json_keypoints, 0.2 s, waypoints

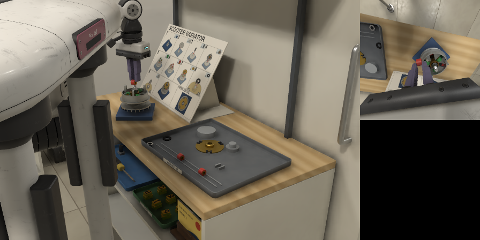R 712 -127 161, 1 -1 -100, 51 86 0, 13. Base. Camera -541 -380 558, 91 8 -40, 8 -100 -1
{"arm": {"points": [711.1, -125.8, 280.9, 704.0, -141.3, 161.0, 720.6, -112.9, 160.9]}, "base": [0.0, 0.0, 0.000]}

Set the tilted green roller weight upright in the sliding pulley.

{"arm": {"points": [667.5, -154.4, 266.0, 659.8, -166.6, 146.1, 675.2, -144.6, 145.8]}}
